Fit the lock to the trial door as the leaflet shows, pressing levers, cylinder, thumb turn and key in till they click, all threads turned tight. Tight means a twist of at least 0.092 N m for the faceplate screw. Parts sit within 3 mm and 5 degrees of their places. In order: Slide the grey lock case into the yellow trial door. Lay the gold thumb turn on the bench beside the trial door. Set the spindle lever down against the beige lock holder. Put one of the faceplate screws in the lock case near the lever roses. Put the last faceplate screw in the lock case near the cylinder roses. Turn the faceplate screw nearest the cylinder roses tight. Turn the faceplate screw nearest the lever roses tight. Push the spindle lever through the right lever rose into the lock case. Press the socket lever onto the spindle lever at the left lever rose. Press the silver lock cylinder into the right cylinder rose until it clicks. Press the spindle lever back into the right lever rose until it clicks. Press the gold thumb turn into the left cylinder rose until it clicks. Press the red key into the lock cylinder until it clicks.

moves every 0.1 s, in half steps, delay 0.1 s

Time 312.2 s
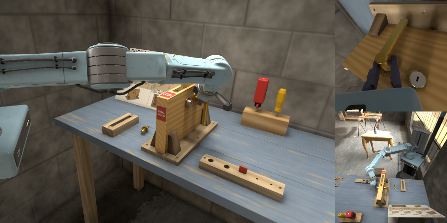C524 R533587448493578562455553428023e467536375

hold
R498500501
R498502501
hold
hold
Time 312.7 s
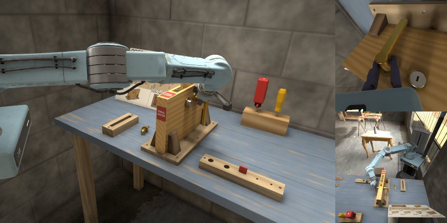C524 R533587448493578562455553429023e467536375

R492502506
R487502509
R483502512
R478502515
R473502518
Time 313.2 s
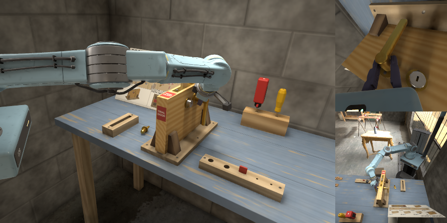C524 R533587448495578562454553429023e467535373

R473502518
hold
hold
R480502514
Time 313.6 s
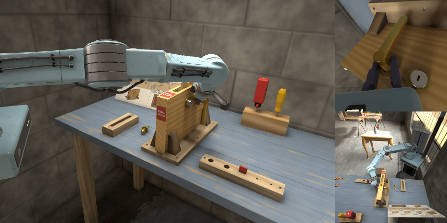C524 R531587449495578562453553429023e466534372

hold
hold
R495502505
R505502497
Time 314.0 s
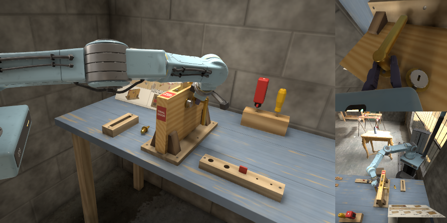C524 R531587449494578562454553429023e466534372

R507502496
hold
hold
R502502500500500500510
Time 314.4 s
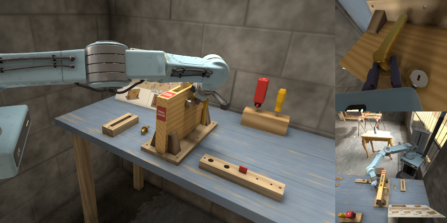C524 R531587449492578562454553428023e467535374

R498502501
hold
R498496493
R502472474
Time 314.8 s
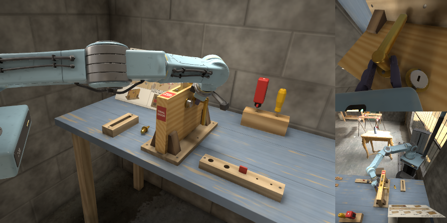C524 R531587449492578562454553428033e467535374

R504452458
R503462470
R501486488
hold
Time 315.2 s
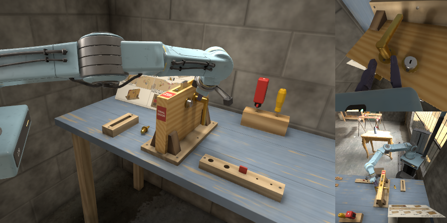C524 R531580443492578562454553429033e466530369

R500500500
R502496500498502501503
R504478499489510501500
R505454497479520501504
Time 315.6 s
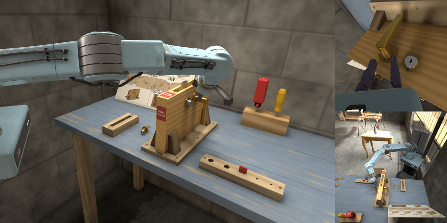C524 R532579443493579561453551428036e466530369

R501446496475524500500
R494450499473524500503
R487456501473524500500
R482458506473524500500
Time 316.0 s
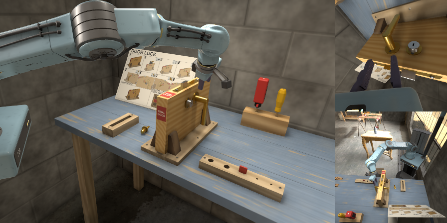C524 R531567443503590544438536430040e461513375

R475464508475524502500
R470468511475524502500
R466472512473524500500
R461476515473524500503
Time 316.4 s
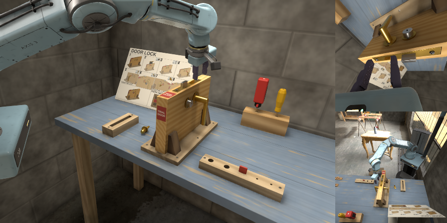C524 R525560445509596525426523437040e456500382

R457482516473524502503e475460541
R454488518473524502500
R452494519473524502500
R450496519475524500500
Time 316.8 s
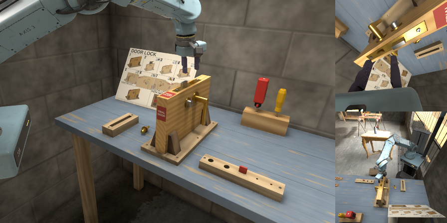C524 R517557448511599506416512447043e452494389

R448502518475524500500
R448508520473524500500
R447514524473524502500
R447520522473524502500
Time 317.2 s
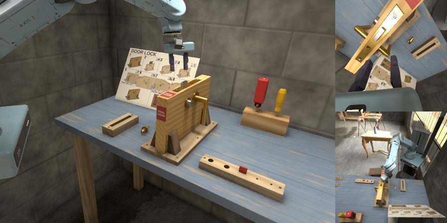C524 R505558452510598485408503462043e447489399

R448526520473524502500
R448532520473524502500
R450538521475524502500
R452544519475524500500
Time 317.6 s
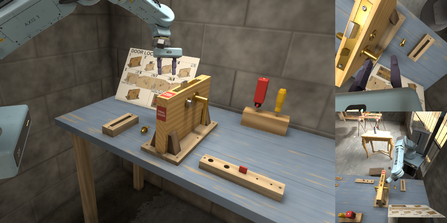C524 R494564457504593464402497479043e443490412

R454550518473524500500
R457558516473524502500e501550556
R464564514475524502500e506560553
R467570510475524502500e505568555
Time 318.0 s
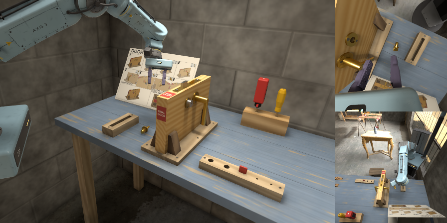C524 R484575461496585447400494499043e442498424

R470576511473524502500e503580556
R475582508473524502500
R483592504475524500500
R487596503475524500500
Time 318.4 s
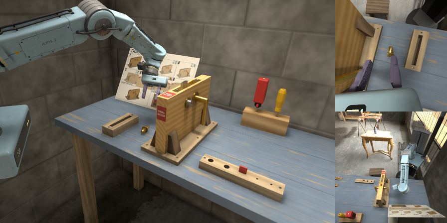C524 R478595463483571432402496521043e443520439

R494594499477522501500
R500588498479520501500
R503562497485514501500
R500528500
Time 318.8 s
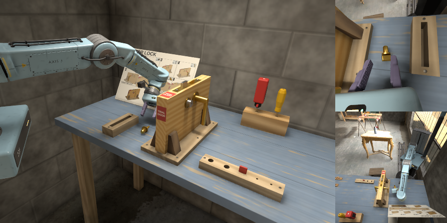C524 R477613462472560425406499535043e441546446

hold
hold
R504516493501498502500
R504530484501498504500
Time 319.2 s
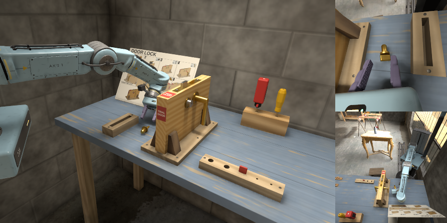C524 R477613462472560425406499535043e441547447

R500538482
R496538484
R495530488502500500500
R498522491
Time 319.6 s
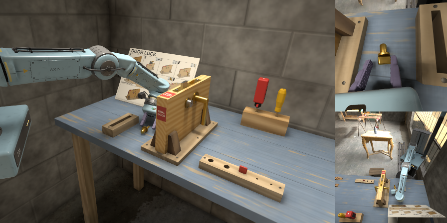C524 R477621459471560425406497534043e442550445

R501510496
R503504497
hold
R502500499500500500460
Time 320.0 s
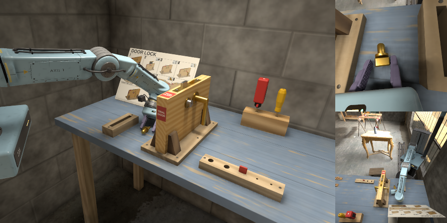C524 R477623458471560426406497534043e443551444

R500500500500500500460
R500500500500500500460
R500500500500500500468
hold
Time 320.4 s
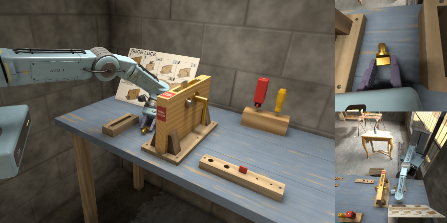C524 R477623458471560426406497534030e443551444

hold
hold
hold
R500462500
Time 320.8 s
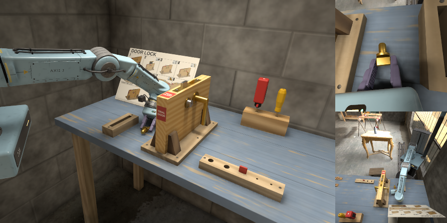C524 R477623458471560426406497534029e443551444

R500428500e506430493
R500440500e507444489
hold
R500500500
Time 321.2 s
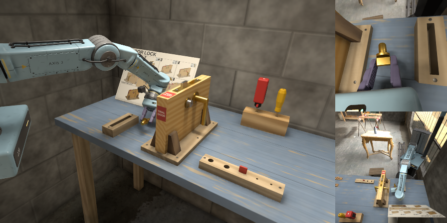C524 R477613458471561426406497534029e444541442

hold
R498492500
R495462497
R488432491
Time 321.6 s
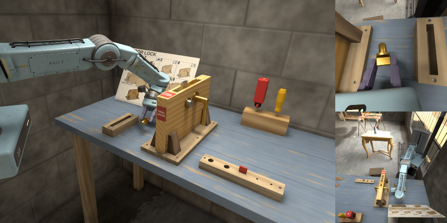C524 R477610457471560426406497534029e444538442

R472430479
R455448466
R455466473507494506500
R468482488518486513500
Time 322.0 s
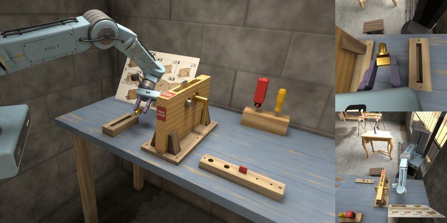C524 R469598452472562427406495532029e445518435

R476492498525482514500
R479496503529482515500
R478496507530482513500e513468454
R477498509530482513500
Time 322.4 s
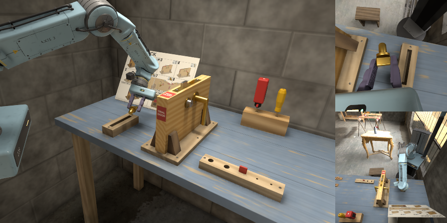C524 R464597452474572436404480517029e447510427

R476496513532484512500
R473496516533486510500
R472498520533486510500
R474498522533486508500
